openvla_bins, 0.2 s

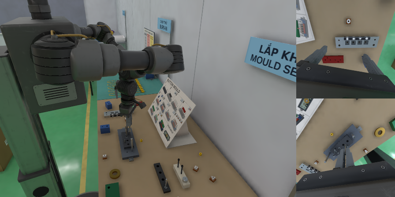R -99 132 950, 0 89 46, -27 45 -85, 5. L -163 -13 1290, 1 89 46, -100 1 0, 110. Base. Camera 728, 0 -89 -46

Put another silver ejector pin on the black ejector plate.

117 131 146 128 128 128 0 128 128 128 128 128 128 255 128 128 128
